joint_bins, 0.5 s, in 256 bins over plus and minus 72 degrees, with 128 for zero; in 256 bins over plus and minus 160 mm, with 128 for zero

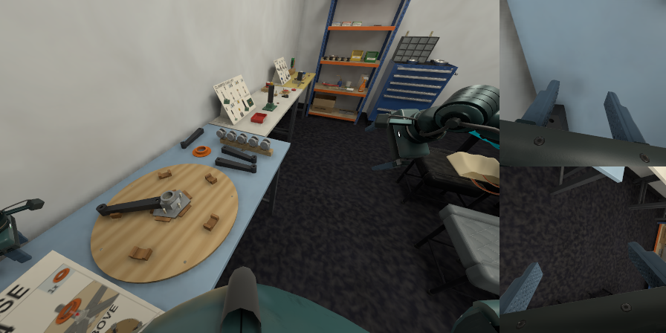R joints 126 79 -120 113 -104 61 -52, 512 -384 309, 62 0 -78, 78 0 62, 110. L joints 63 86 -86 74 82 -63 -52, 359 660 78, 3 21 -98, -70 -69 -17, 58. Torso joints 422. Base. Camera 114 -3 580, 77 -3 -64, -4 -100 0

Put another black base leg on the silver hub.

128 128 128 128 128 128 128 255 120 128 126 104 126 130 134 135 128 128 128 128
